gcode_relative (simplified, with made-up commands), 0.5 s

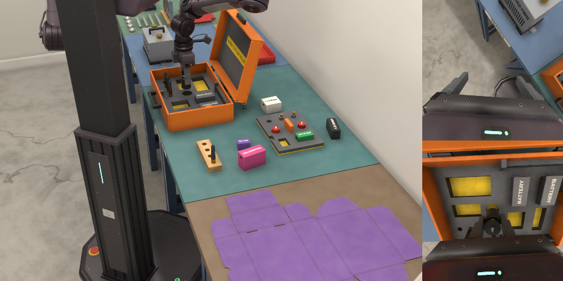R 312 -65 893, -1 0 -100, -73 -68 1, 35. L 338 338 969, 34 0 -94, 0 -100 0, 110. Base. Camera -1229 -908 1817, 74 36 -57, 42 -91 -3

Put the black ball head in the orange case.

T1 G91 G1 X-0.3 Y-0.2 Z-7.6 A0.0 B0.0 C0.0 S0.1
T2 G91 G1 X-0.4 Y-0.2 Z0.2
